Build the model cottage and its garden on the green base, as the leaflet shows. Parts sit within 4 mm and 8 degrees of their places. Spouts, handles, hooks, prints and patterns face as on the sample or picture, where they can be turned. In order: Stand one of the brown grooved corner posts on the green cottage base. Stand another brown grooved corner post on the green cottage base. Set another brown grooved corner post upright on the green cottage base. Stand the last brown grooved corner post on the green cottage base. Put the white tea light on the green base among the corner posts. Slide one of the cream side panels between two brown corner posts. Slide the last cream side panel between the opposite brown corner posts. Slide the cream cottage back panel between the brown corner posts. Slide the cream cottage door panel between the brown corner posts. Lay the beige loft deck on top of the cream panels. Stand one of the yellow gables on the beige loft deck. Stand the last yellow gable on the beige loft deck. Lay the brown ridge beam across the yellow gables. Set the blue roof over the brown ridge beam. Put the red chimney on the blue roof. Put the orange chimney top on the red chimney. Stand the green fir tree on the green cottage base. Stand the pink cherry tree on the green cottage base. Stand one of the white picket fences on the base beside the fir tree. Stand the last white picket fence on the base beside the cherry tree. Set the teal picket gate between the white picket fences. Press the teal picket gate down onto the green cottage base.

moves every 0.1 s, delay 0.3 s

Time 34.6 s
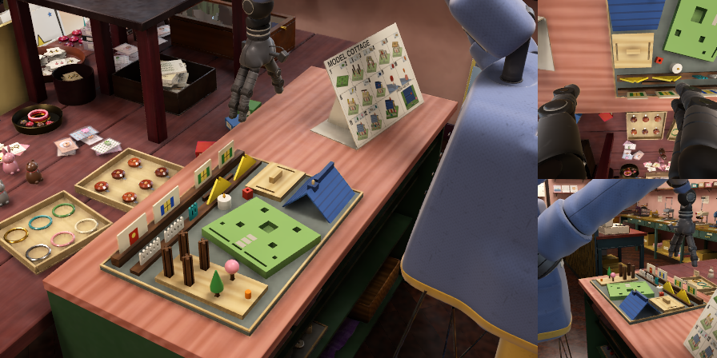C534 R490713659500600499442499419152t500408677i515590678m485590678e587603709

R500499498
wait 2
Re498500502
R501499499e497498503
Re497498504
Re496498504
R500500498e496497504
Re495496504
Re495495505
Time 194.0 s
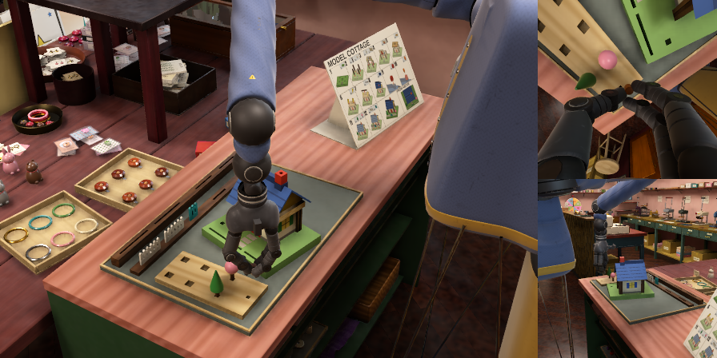C534 R491745539500600500597500526000t500488676i515515678m485503675e494606637

R515455539502500498500e521463540
R515456540502500498500e524465541
R515459539e526469541
R514464535501499498500e525474536
R512475529
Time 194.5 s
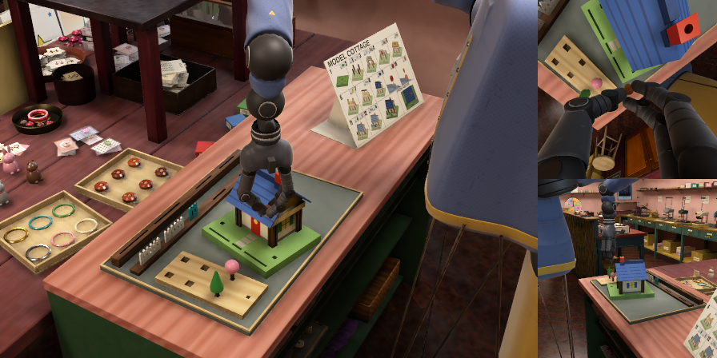C534 R499721562501600501596498526000t500488676i515515678m485503675e504586660

R509487525502500498500
R507499517
R503506507
R501507501
R501503499
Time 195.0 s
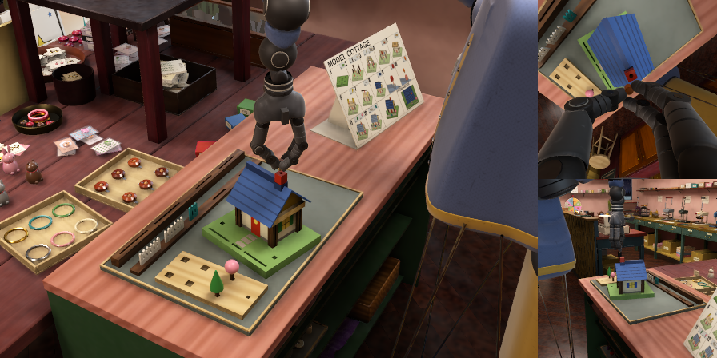C534 R505708579503600503596496527000t500488676i515515678m485503675e514577675

R502500499t500508497i500487495
hold
hold
R500500499
R499502499501500501500
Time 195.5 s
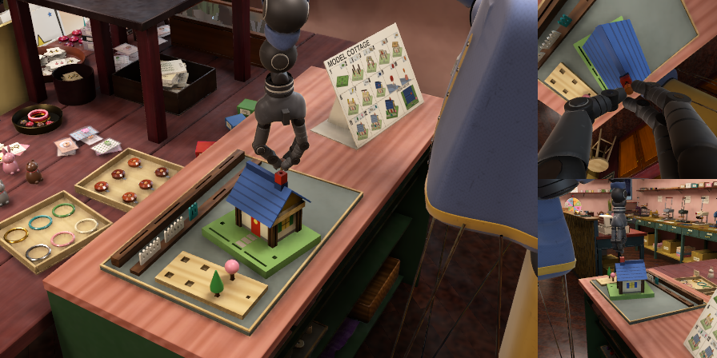C534 R506710581504600503596495527000t500488676i515515678m485503675e514579675

R499504498502500501500
R500505498
R501504498
R501504499
R501504499
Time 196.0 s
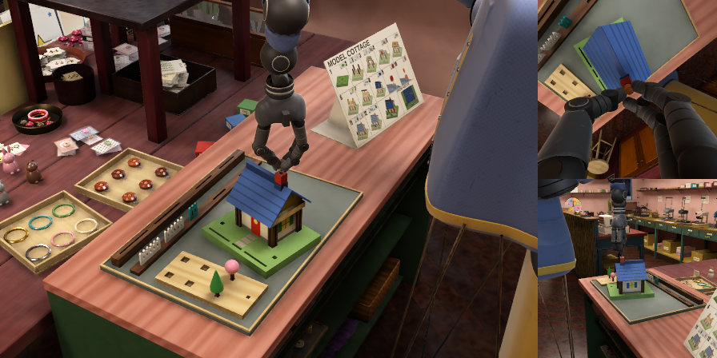C534 R505712581503600505596496527000t500488676i515515678m485503675e512580674

R501504498
R501504498
R501505499
R501505499
hold
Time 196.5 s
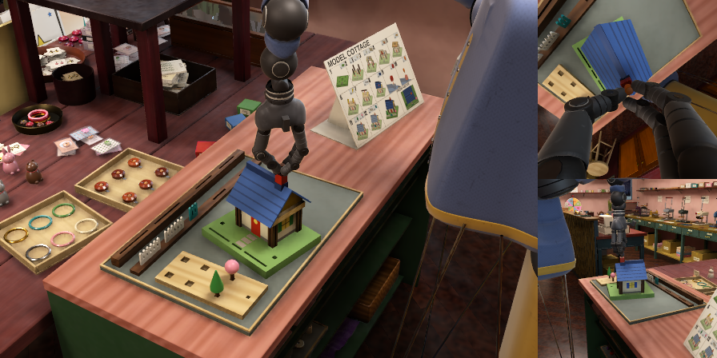C534 R505714581503600505596496527000t500488676i515515678m485503675e511582673

R501499499
hold
hold
hold
hold
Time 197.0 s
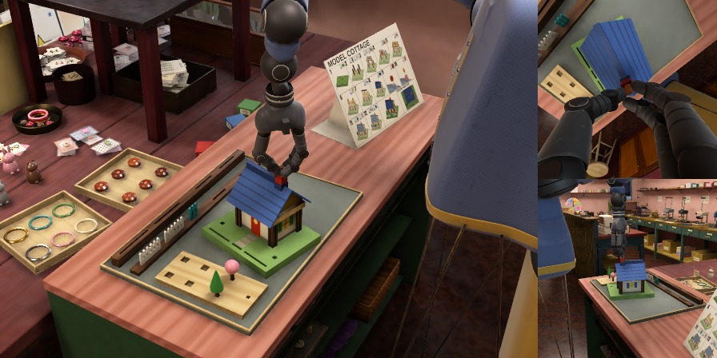C534 R505715581503600505596496527000t500488676i515515678m485503675e511582673

hold
Rt500506498i500490496
Rt500502499i500496499m500499500
Rt500499500i500501500m500501500
Rt500498500i500502500m500503500
R501499499t500497500i500503500m500504500
Rt500496500i500504500m500505501
Rt500492500i500506500m500512502
Rt500494500i500503499m500512502
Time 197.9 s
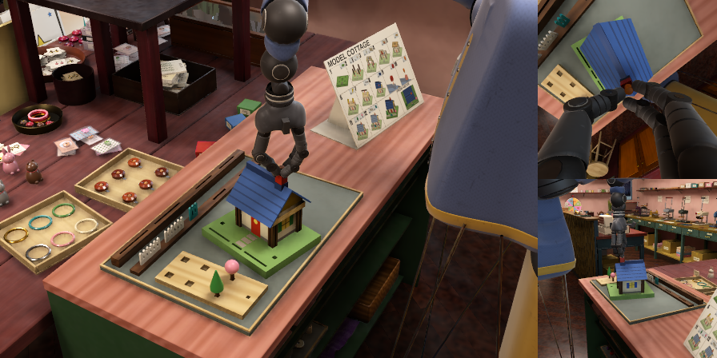C534 R505715581503600505596496527003t500485676i515517679m485504675e511582673

Rm500511502
R500498498t500496501i500502500m500509502
R500493498t500492500i500507500m500511501
R500486498t500493500
R499477495
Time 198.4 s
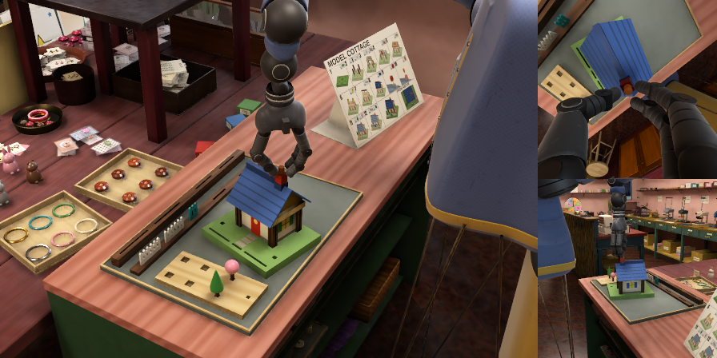C534 R505715581503600505596496527019t500478676i515521678m485518677e511582673

R495473490
R485483478498502499500
R476497467496503499500e490506484
R472514462495505500500
R472526462494506500500
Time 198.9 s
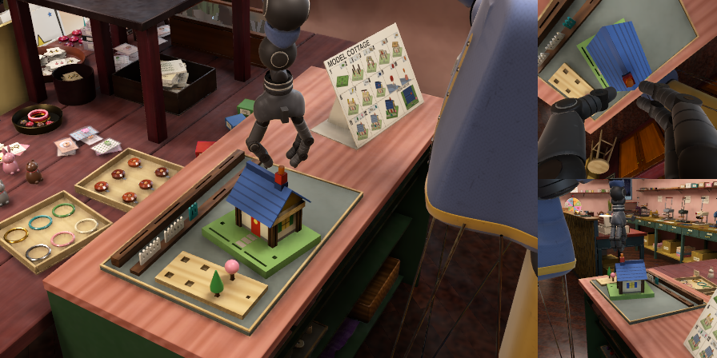C534 R503705578503600505596496526035t500471676i515528678m485528678e513577672

R473532464493506500500
R474534465492507501500
R476536466491507501500
R477537465491507501500e488542495
R475537466492507502500
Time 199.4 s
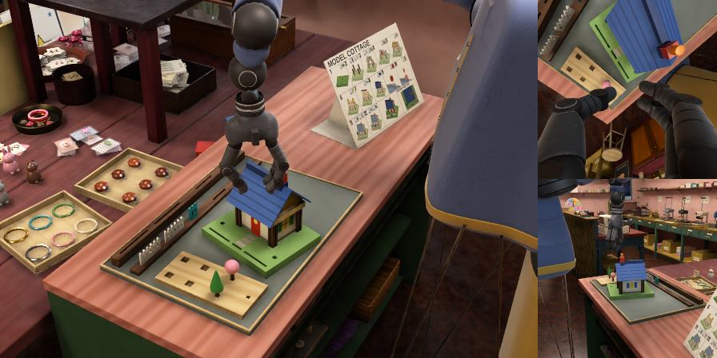C534 R488717558505600494598496517035t500471676i515528678m485528678e503592662

R476537466492507502500
R479534470493506502500
R483531476495504502500
R488526482496503502500
R493522488497503502500
